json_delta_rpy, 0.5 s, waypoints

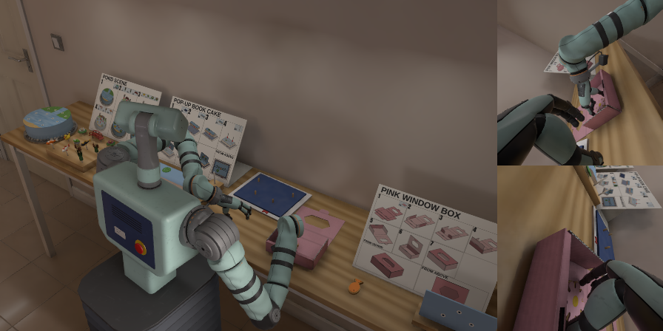R 435 -220 876, 29 -18 -94, 52 85 0, 45, tips 12 0 105, 12 78 106, 5 37 59. L 323 -71 989, 34 -7 -94, -52 82 -24, 49, tips 13 -9 104, 18 -70 105, 4 -70 105. Base. Camera -602 -904 2043, 63 54 -56, 64 -76 -1

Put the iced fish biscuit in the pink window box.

{"right": {"position": {"x": -0.2, "y": -0.1, "z": 0.9}, "rotation": {"roll": -0.1, "pitch": -0.1, "yaw": 0.5}, "thumb": {"thumb_x": -0.4, "thumb_y": 0.4, "thumb_z": 0.0}, "index": {"index_x": 0.0, "index_y": 0.6, "index_z": 0.0}, "middle": {"middle_x": 0.0, "middle_y": -0.2, "middle_z": 2.3}}, "left": {"position": {"x": 0.1, "y": -0.1, "z": -0.2}, "rotation": {"roll": 0.2, "pitch": 0.1, "yaw": 0.0}, "thumb": {"thumb_x": 0.1, "thumb_y": -0.1, "thumb_z": 0.1}, "index": {"index_x": -0.1, "index_y": -0.4, "index_z": 0.0}, "middle": {"middle_x": 0.0, "middle_y": -0.5, "middle_z": 0.0}}, "base": {"forward": -0.3, "left": 0.3, "turn_left": 0.0}}
